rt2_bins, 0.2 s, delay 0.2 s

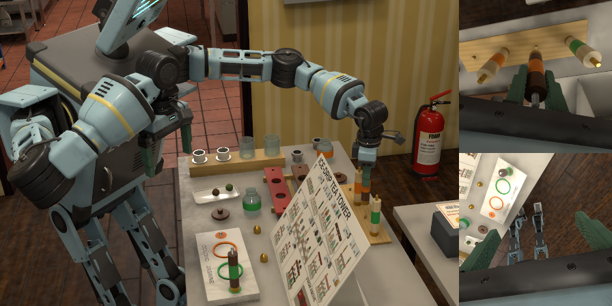R 400 -166 434, 0 0 -100, 0 -100 0, 110. L 607 414 148, -1 1 -100, 35 -94 -1, 24. Base. Camera 1209 -953 1055, -55 68 -48, 79 60 -6

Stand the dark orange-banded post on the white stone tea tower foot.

0 128 128 128 128 128 128 0 94 115 138 128 126 138 222 128 128 128
